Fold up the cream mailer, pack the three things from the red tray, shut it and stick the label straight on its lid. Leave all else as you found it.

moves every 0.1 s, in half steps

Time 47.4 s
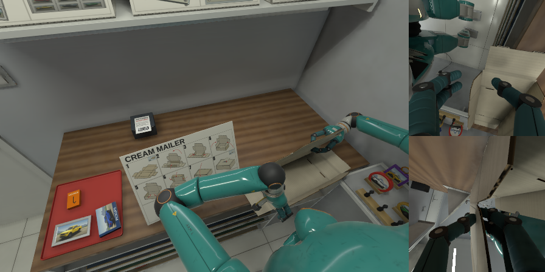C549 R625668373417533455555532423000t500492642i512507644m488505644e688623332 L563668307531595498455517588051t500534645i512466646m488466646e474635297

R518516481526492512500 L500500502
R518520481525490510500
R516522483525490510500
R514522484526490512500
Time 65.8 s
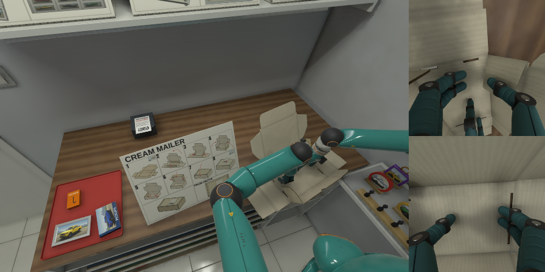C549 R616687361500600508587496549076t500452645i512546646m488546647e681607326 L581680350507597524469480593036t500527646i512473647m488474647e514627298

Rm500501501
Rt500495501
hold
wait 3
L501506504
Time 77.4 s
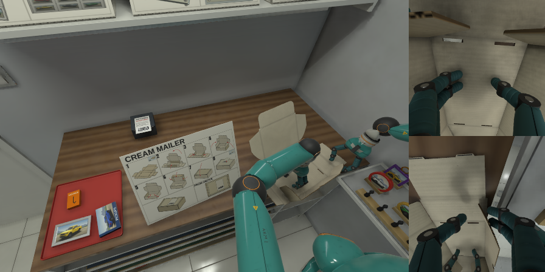C549 R653680361476597492549505413037t500473645i512526647m488528647e704596306 L594686346509599504450501586050t500534646i512467646m488467646e529621300

R458494527501500496500
R453492518503500495500
R450492507503502495500m500498499
R449494495503502495500
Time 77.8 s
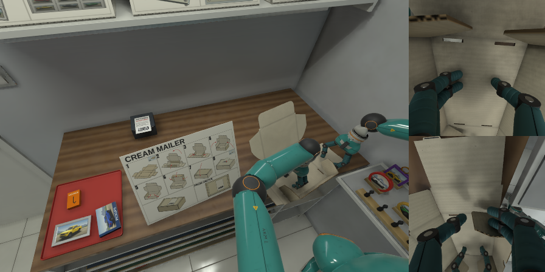C549 R642678364479598494549505413037t500473645i512526647m488528647e699598311 L594686346509599504450501586050t500534646i512467646m488467646e529621300

R453496485m500497499
R457500476501500498500m500497500
R461506469501500498500
R468512463
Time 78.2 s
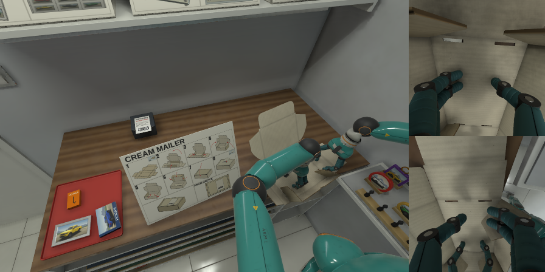C549 R633678358481598496549506413035t500473645i512526647m488524646e697598313 L594686346509599504450501586050t500534646i512467646m488467646e529621300

R477518458500500498500
R487518464m500501500 Lt500500499
R496512483
Rm500502500
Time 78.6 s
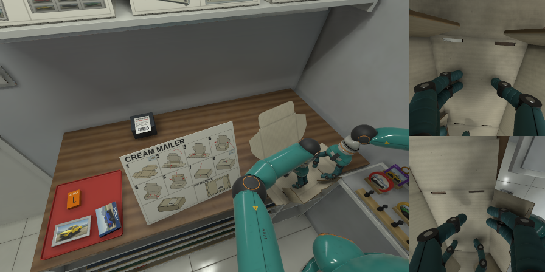C549 R631680352482598496550505413035t500473645i512526647m488524646e697598313 L594686346510599504450502586050t500534645i512467646m488467646e529621300

Rm500503501
R500502502 Lt500500501
hold
R509498512m500502500
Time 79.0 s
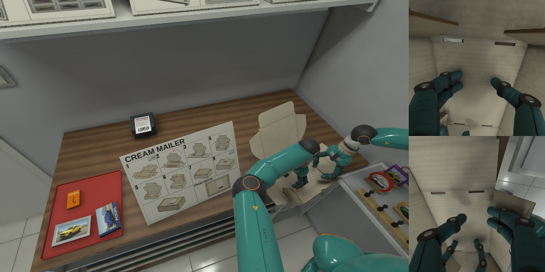C549 R631680352482598496550505413036t500473645i512526647m488526647e697598313 L594686346510599504450502586050t500534645i512467646m488467646e530621300

R528490538499500502500
R545486563499500504500
R548492574501496506500 Li500494503
R544500575502492508500m500499500
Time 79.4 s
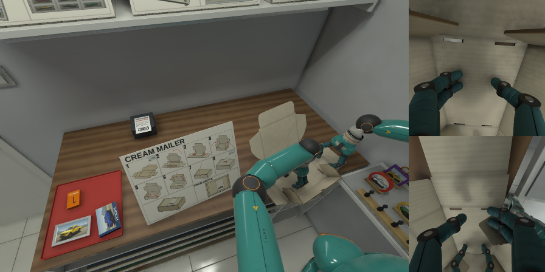C549 R640678365479598495551507414037t500473645i512526647m488527647e697599313 L594686346509599504450501586050t500534646i512467646m488467646e530621300

R542506576504490509500m500499500
R539510579506488509500e480516520
R531514581510488506500
R521514583515488500500
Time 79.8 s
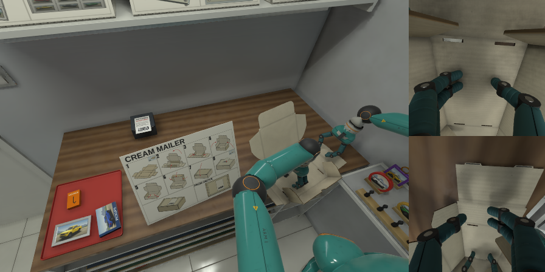C549 R647680382474596498558514420037t500473645i512526647m488527647e693603317 L594686346509599504450501586050t500534646i512467647m488467646e530621300

R516516585519486495500
R500516581519488495500
R471516572514492497500
R453516551
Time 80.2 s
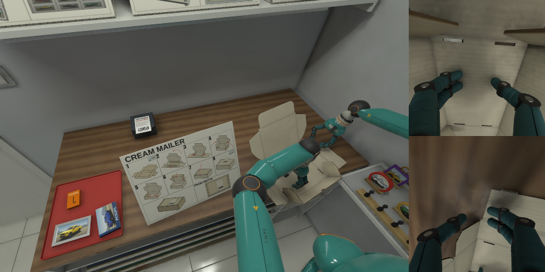C549 R644683398476597506564520426037t500473645i512526647m488527647e683609325 L594686346509599504450501586050t500534646i512467647m488467646e530621300

R457516517
R467516492
R473514482 Lt500501500
R477510483
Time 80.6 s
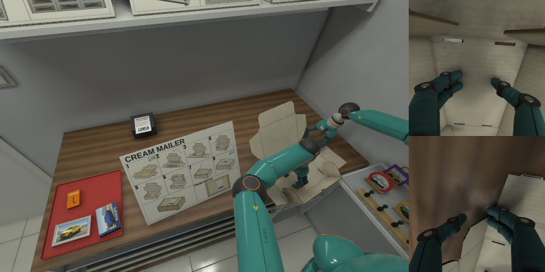C549 R637686396476597506564521426037t500473645i512526647m488527647e679610327 L594686346509599504450501586050t500534646i512467647m488467646e530621300

R488508493
R496504499
hold
hold
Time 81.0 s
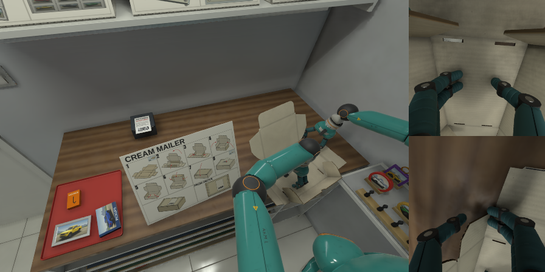C549 R636686395476597507564521426037t500473645i512526647m488527647e680610327 L594686346510599504450502586050t500534646i512467647m488467646e530621300

R510498483
R519494462
R519488454499500502500
R515482455497500503500 Lt500501500
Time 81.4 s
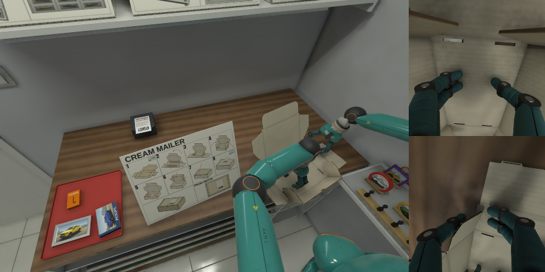C549 R639684387476597506564521426037t500472645i512526647m488527647e687607322 L594686346510599504450502586050t500534645i512467647m488467646e530621300

R507482455497500503500
R496484453497498505500
R485488456497498505500 Li500494502
R475490459
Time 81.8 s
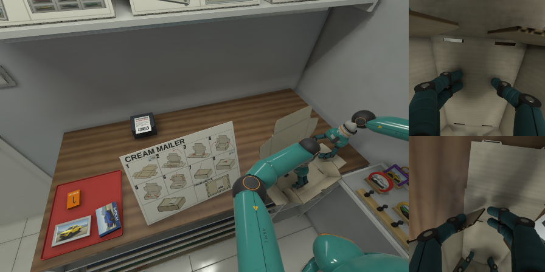C549 R637680377473596505564522426037t500472645i512526647m488527647e694603317 L594686346510599504450502586050t500534645i512467646m488467646e530621300

R464494466e503484497
R458498474
R454504481500500498500
R451508486501500496500
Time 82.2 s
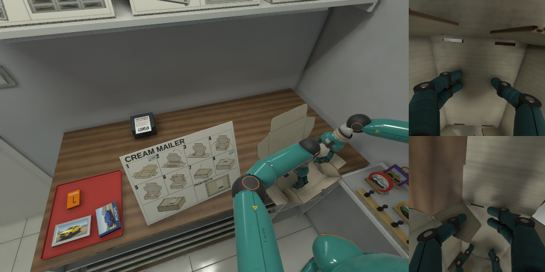C549 R628680372474596505564521426036t500473645i512526647m488526647e693601317 L594686346509599504450501586050t500534645i512467646m488467646e529621301

R450516496501500496500t500499501 Li500494503
R453520504501500496500
R472516505
hold
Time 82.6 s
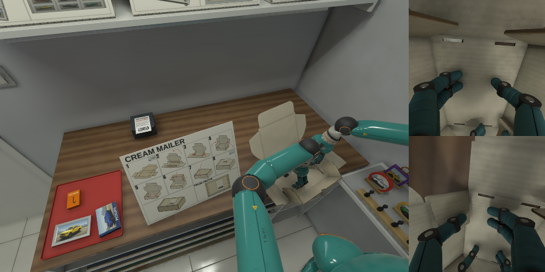C549 R620683372477597506564520426037t500473646i512526647m488526647e688603322 L594686346510599504450502586050t500534645i512467646m488467646e529621301

hold
hold
Rt500499500
R502496500
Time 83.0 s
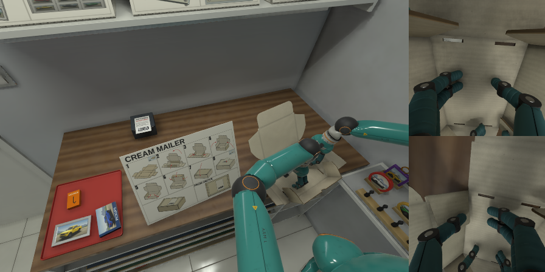C549 R620683372477597506564520426037t500472646i512526647m488526647e688603322 L594686346510599504450501586050t500534645i512467646m488467646e529621301

R508464482
R514430467499500502500t500495500i500504500m500504500 Li500493503
R518430473492500508500
R520450489485502514500
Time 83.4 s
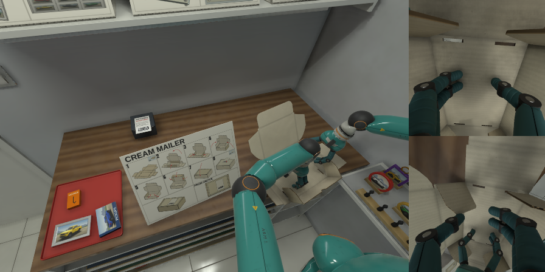C549 R623670366473596503563520425044t500468646i512529647m488529647e693597317 L594686346510599504450501586050t500534645i512467646m488467646e529621301

R521468503478502518500t500495500i500506500m500506500 Lt500500501
R523474509474502521500t500497500i500504500m500504500
R523476511475502523500t500493500i500508500m500508500
R523478509477502522500t500497500i500503500m500504500
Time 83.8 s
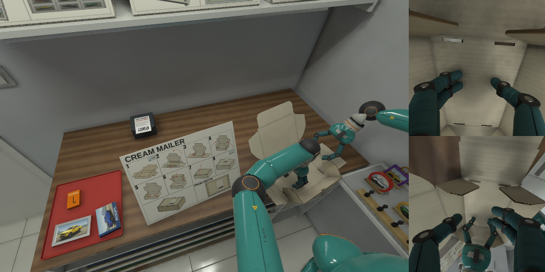C549 R628663367458590487559516421055t500463646i512535647m488535647e695598315 L594686346509599504450501586050t500534646i512466646m488467646e529621301

R517488508477502522500t500491500i500509500m500510500
R510498508475502523500t500497500i500504500m500503500 Lt500501500i500494503
R508506506475504523500t500490500i500511500m500510500
R508510506477504522500t500497500i500504500m500503500e487522514
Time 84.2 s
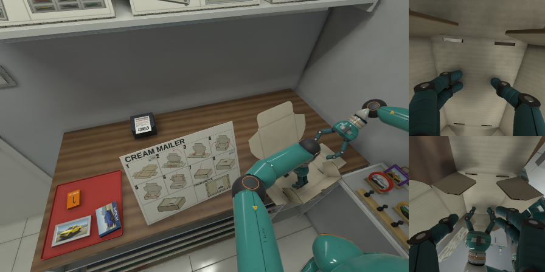C549 R630663367443577473554511417070t500456646i512543647m488543647e694602316 L594686346509599504450501586050t500534646i512467646m488467646e529621301

R507512504477502522500t500489500i500511500m500511500
R505510505477502522500t500496500i500504500m500504500 Lt500501500
R505512505474502521500t500489500i500511500m500512500
R505510505475502523500t500496500i500504500m500504500
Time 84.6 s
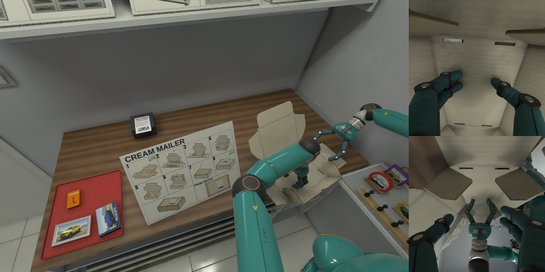C549 R630664367430561462551505414088t500447646i512552647m488552647e690609320 L594686346510599504450501586050t500534646i512467647m488467646e529621300

R505512505477502522500t500489499i500511499m500511499
R505512505477504522500t500497499i500503499m500503499 Lt500501500
R505512503475504523500t500490500i500510500m500510500
R505512503474502521500t500499500i500501500m500501500
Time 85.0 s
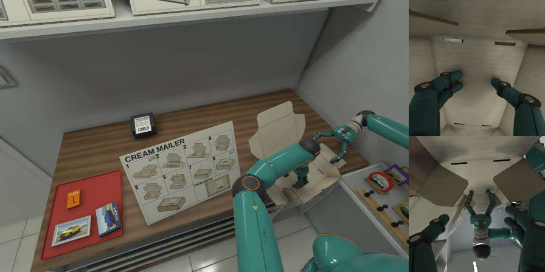C549 R631665367420540455549498413105t500438646i512561647m488561647e685619323 L594686346510599504450502586050t500534645i512467647m488467646e529621300

R505512503476502521500t500491500i500508500m500508500
R505512503478502520500t500491500i500509500m500509500
R503508503485502514500
Rt500495500
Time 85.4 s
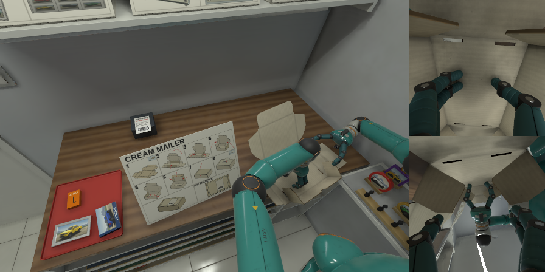C549 R632666368416524452548492412124t500429646i512570647m488570647e676628326 L594686346510599504450502586050t500534645i512467647m488467646e529621300

R500502502
Li500493503
Rt500497500i500503500m500503500
R498504500t500496499i500505499m500505499
R498506499
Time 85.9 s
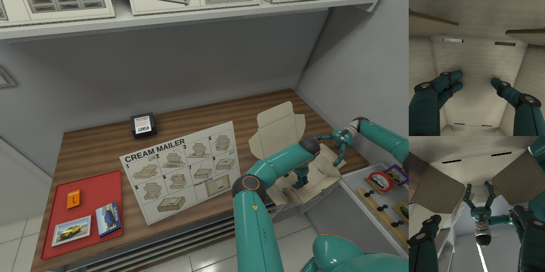C549 R631667367416524452548492413126t500425645i512574646m488574646e676628326 L594686346510599504450502586050t500534645i512467647m488467646e529621300

R498506499t500494497i500506497m500506497
R498504499t500497499i500503499m500503499
R498504499502498501500t500492495i500508495m500508495
R500504498t500498499i500502499m500502499
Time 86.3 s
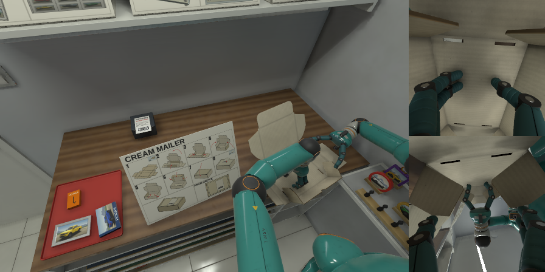C549 R631667366416524451549493413126t500419642i512580643m488580643e677628325 L594686346510599504450502586050t500534645i512467647m488467646e529621300

R498504499t500491494i500509494m500509494
R498506499t500499500i500501500m500501500
R498510499t500492494i500508494m500508494
R500514500t500494495i500507495m500507495
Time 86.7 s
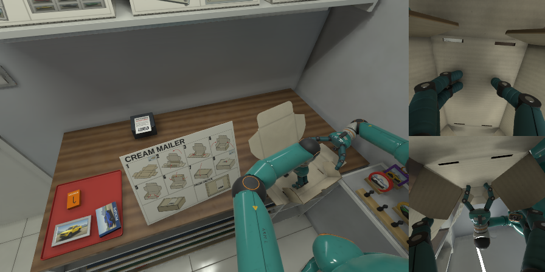C549 R630669366416524451549493413126t500413638i512586640m488585640e678628325 L594686346510599504450502586050t500534645i512467647m488467646e529621300

R500518502i500506495
R500520502t500501501i500499501m500499501
R502514501m500497502
R505508503i500500501m500495503
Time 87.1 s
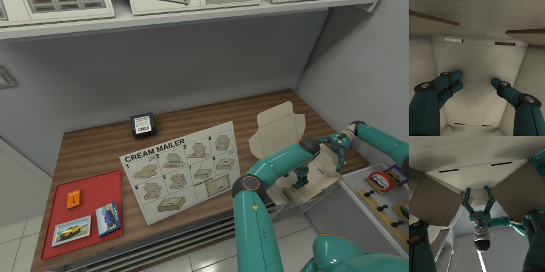C549 R631671366416524451549493413126t500412637i512590637m488587639e676630325 L594686346510599504450502586050t500534645i512467647m488467646e529621300

R505508505500500500500t500506504i500500499m500494504 Li500493502
Rt500504502i500496502m500497501
R505506503t500506503i500492504m500496502
R507506502t500508504i500490506m500495502
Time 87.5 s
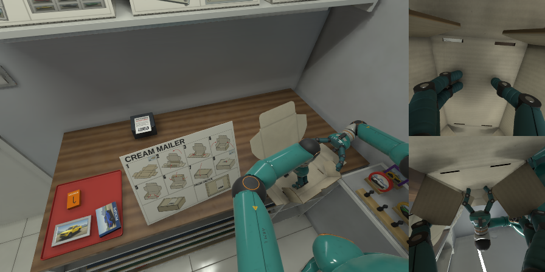C549 R631671366416524451549492413126t500416640i512587638m488582641e675630325 L594686346510599504450501586050t500534645i512467646m488467646e529621300

R505506503500500500500i500491505 Li500493503
R503508503t500506503i500493504m500495502
R502508501500500500500t500505502i500494503m500496502
Rt500505502i500494503
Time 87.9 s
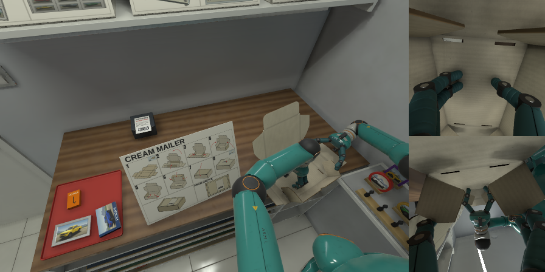C549 R632671366416524451548492413126t500423643i512581641m488577644e674630326 L594686346510599504450501586050t500534645i512467646m488467646e529621300

R502510500t500508504i500491505m500494504
R500510500498500499500m500494503
R500512500t500507503i500492504m500494503
Rt500506503i500492504m500494503
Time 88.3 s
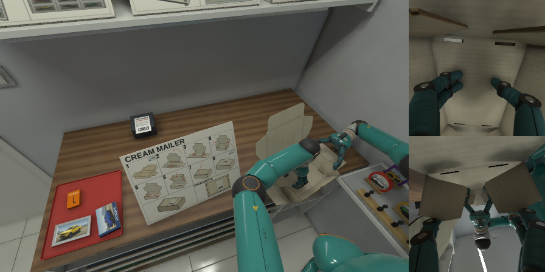C549 R632671366416524451548491413126t500430647i512575645m488571647e674630326 L594686346510599504450501586050t500534645i512467646m488467646e529621300

R502514500498502499500t500508503i500491504m500493503 Lt500500501
Rt500509502i500490504m500492502
hold
R502514500498500499500
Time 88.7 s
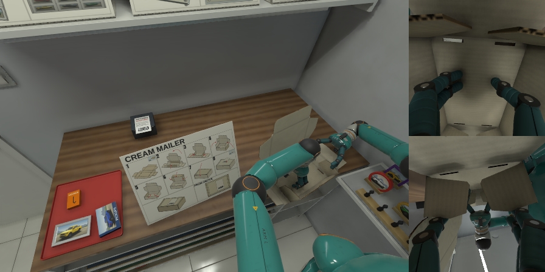C549 R632671366416524452548491413109t500439649i512566649m488563649e675630325 L594686346510599504450501586050t500534646i512467646m488467646e529621300

hold
R502514500497500497500t500502500i500496501m500498500
hold
R502516500498500499500t500502499i500496500m500497499 Lt500501500
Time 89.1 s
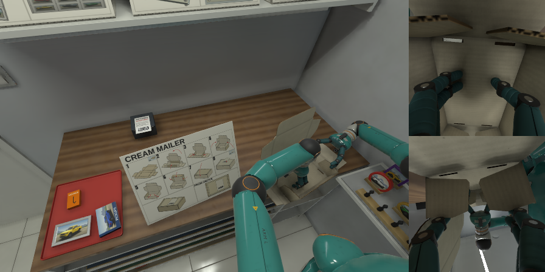C549 R632671366416524451548490413103t500442649i512563650m488560649e675630325 L594686346509599504450501586050t500534646i512467646m488467646e529621300

R502516500496500499500t500502499i500496499m500497499
hold
R500516500497500497500t500502499i500496499m500497499
Rt500503499i500495500m500496500 Lt500501500
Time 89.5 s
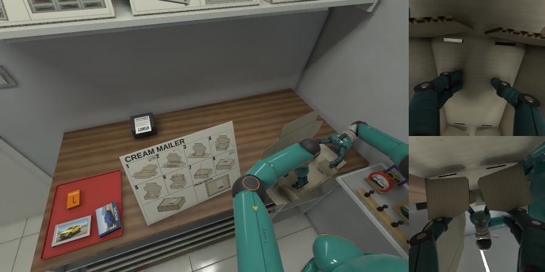C549 R632671366416524451547489413093t500447648i512559648m488556648e675631325 L594686346510599504450501586050t500534646i512467646m488467646e529621300

Rt500503499i500495500m500496500 Li500492503
R502516500495500497500t500503499i500495500m500495500
R500516500495502497500t500502499i500495499m500495499
R500514500495502497500t500502499i500495499m500495499
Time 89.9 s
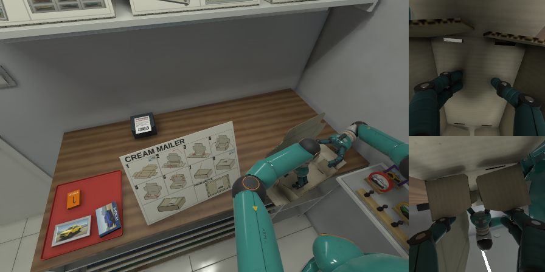C549 R632672366416524452547487412081t500453647i512553648m488550648e675631325 L594686346510599504450501586050t500534646i512467646m488467646e529621300

Rt500502499i500494499m500495499
R500514500495500497500t500504499i500494500m500494500 Lt500500499
Rt500504499i500493500m500494500
Rt500504499i500493499m500493499
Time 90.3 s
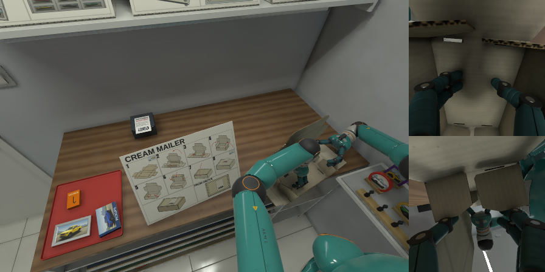C549 R632672366416524451546485413070t500458646i512547647m488544647e675631325 L594686346510599504450502586050t500534645i512467646m488467646e529621300

R500514500t500505499i500492499m500494499
Rt500509499i500490499m500491499 Lt500500501
R502514500t500510499i500490499m500491499
R502514500498500499500t500509499i500490499m500491499
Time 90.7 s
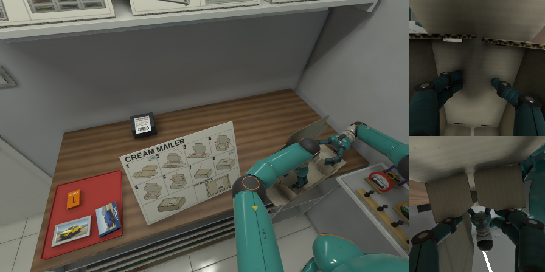C549 R632673366416524451547486413052t500467645i512537646m488534646e674631325 L594686346510599504450502586050t500534645i512467646m488467646e529621300

Rt500509499i500490499m500491499
Rt500508499i500491500m500492500
Rt500507499i500491500m500493500
Rt500506499i500490499m500494499 L500516500
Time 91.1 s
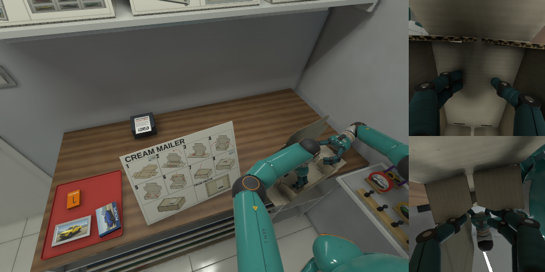C549 R632673365416524451547485413037t500475644i512532646m488525646e674632325 L594686346510599504450501586050t500534646i512467647m488467646e529621300

Rt500506499i500490499m500495499 L499478496
R502512501 L498434492502502501500
R502514500t500505500i500491499m500497500 L494404491504506501500i500501499
R501516498m500497500 L488410487507514502500t500498500i500503498m500501500
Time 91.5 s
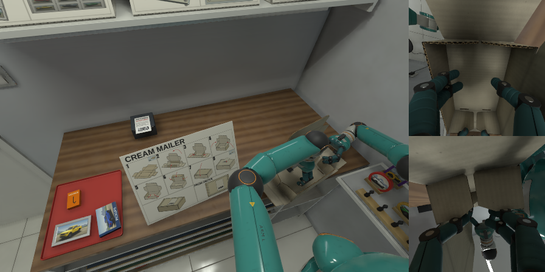C549 R632673366416524451546485413028t500480643i512528646m488521645e674632326 L593671344509599506452499588053t500534646i512461649m488467646e526614302

Rt500502500m500499500 L479434481510532506500i500505498
Rt500498501i500494500m500501501 L469454477514548507500t500497500i500506499m500502500
Rt500497501i500495500m500503501 L464462474515554509500i500502499m500501500
Rt500496501i500496500m500503501 L462464473515554509500t500495499i500504499m500504500
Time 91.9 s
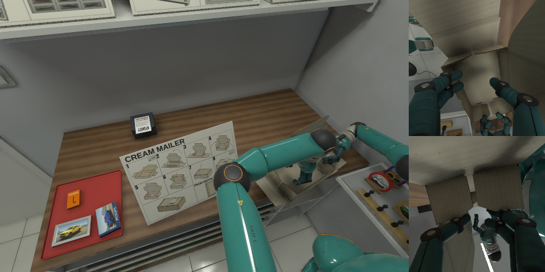C549 R632673366416524451546484413028t500480644i512528646m488522646e673632326 L586660339507599514486487598047t500532646i512466647m488468647e516606301

Rt500495501m500503501 L453478471515554509500t500499499i500501499m500501500
Ri500496500 L442492467517554508500t500496499i500504499m500503499
Rt500495501i500497500m500502500 L431502464517554508500t500500501i500503500m500502500
L426508463515554509500t500499500i500501500
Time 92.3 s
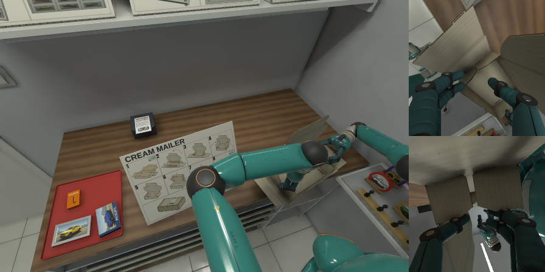C549 R633673366416524451546484413031t500479644i512528647m488524646e673632326 L573658331509597524527474593041t500529645i512470646m488471646e500603297

L426510463515554509500t500495499i500503500m500504500
L426510463515554509500t500498500i500504500m500503500
L426508463515554509500
L425508464517554508500t500498500i500502500m500502500
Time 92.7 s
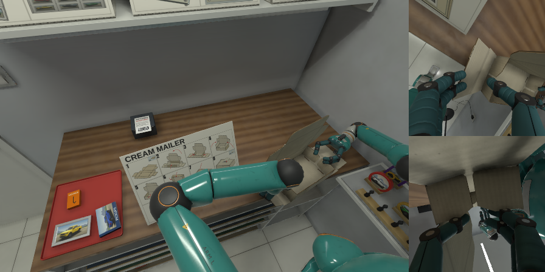C549 R633673366416524451546484413031t500478644i512528647m488525646e673632326 L557659322514594531563467570036t500527645i512473646m488474646e480604286

Ri500497500m500501501 L425508464517554508500t500499500i500502500
L427512465515550509500t500498500i500501500
L446528475510530506500t500495499i500504500m500504500
L467544484t500499500i500500501m500501500
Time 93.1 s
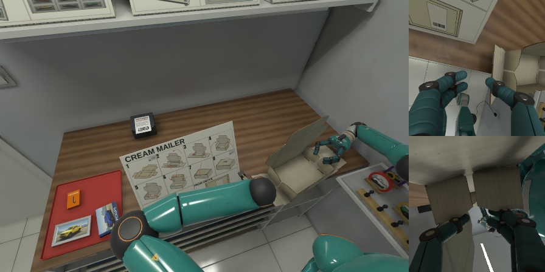C549 R633673366416524451546484413032t500478644i512528647m488526647e673632326 L544663315519592535582465546030t500523645i512475646m488477646e464605271

L484552494498502500500t500502500i500501500m500499500
L498552500t500503501m500498500
L516548512
L529542517
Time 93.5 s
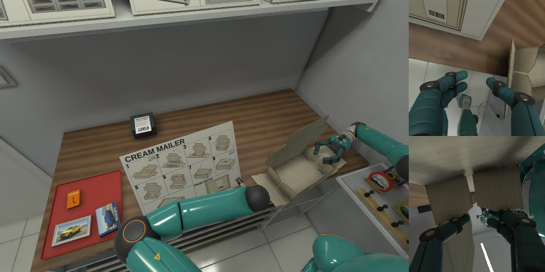C549 R633673366416524451546484413032t500478644i512529647m488526647e673632326 L545674316519592534582466546033t500526646i512476646m488475646e463612270

L522526515
hold
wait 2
L500502502
hold
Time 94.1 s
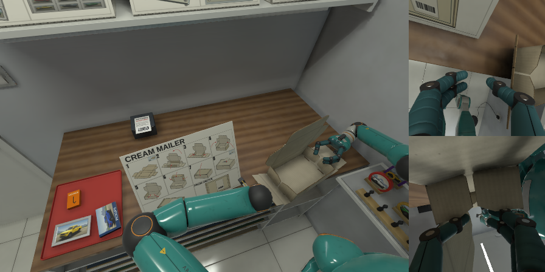C549 R633673366416524451546484413032t500478644i512529647m488526647e673632326 L547676317519592534582466546033t500525646i512476646m488475646e466614273

L500500500
hold
L500500502
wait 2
Rt500495502 L519488511e516490521
